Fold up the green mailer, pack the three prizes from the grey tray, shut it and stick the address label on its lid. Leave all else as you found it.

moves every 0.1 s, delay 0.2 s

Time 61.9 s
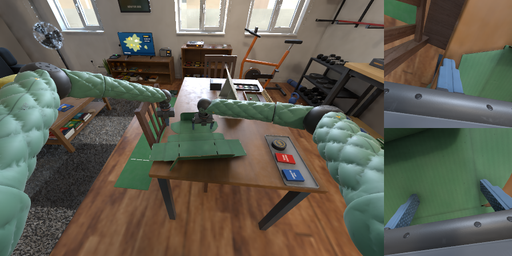C541 R517658433499597524600500506110e620579350 L457658442499600500600501505000e385544355 E500540

L510500498500499500500
L508501499
L504500499
L504498499500500498500
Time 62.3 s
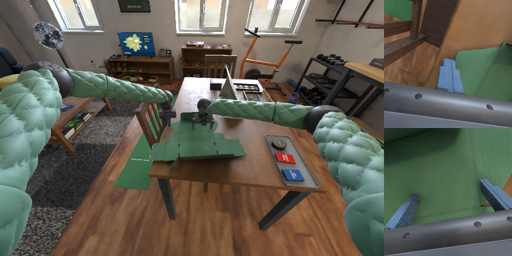C541 R517658434499597524600500506110e620578350 L460659441500600500600500507000e387543356 E500540

L505495499501500495500
L506490499501501489500
L508485499501501485500
L511483499501500483500e482518493
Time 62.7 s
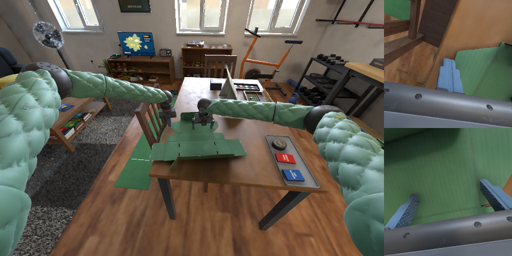C541 R517658433499597524600500506110e620578350 L460658441504600500600496508000e386544355 E500540

L515481499501500483500e486515494
L521482500501500486500
L528485500501500490500
L536490500500500493500
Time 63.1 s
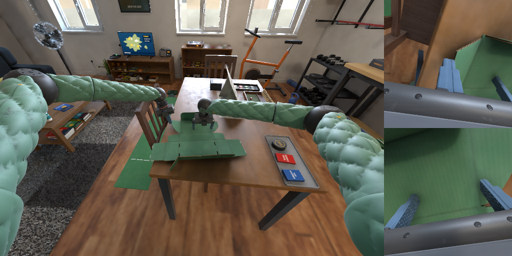C541 R518658434499597524600500506110e621578350 L464651442526597502596474507000e376547351 E500540

L538496501500500495500
L537496502501500496500e524510512
Re493505502 L534499502501500495500e524513510
L530508501501500495500e521520511
